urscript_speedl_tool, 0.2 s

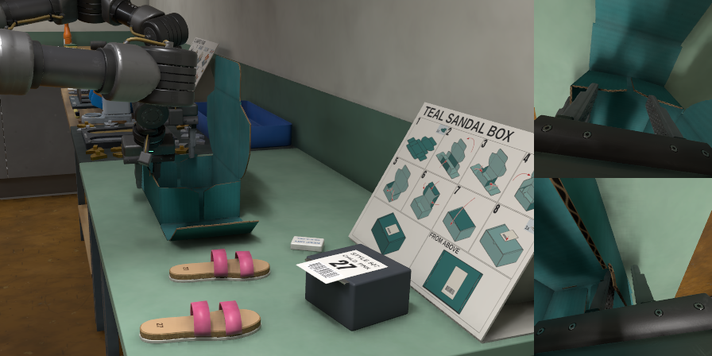R -271 418 1433, -13 91 40, -95 -1 -31, 26. L -219 371 1515, 0 100 0, 95 0 31, 74. Base. Camera 463, 0 27 96, 100 -1 0

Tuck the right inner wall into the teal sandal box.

speedl(in_tool([0.001, 0.001, -0.235, 0.01, 0.01, -0.03]), a=5) # right
rq_move(196) # right
speedl(in_tool([0.000, 0.000, 0.000, 0.00, 0.00, 0.00]), a=5) # left
rq_move(83) # left
set_base([0.000, 0.000, 0.00])
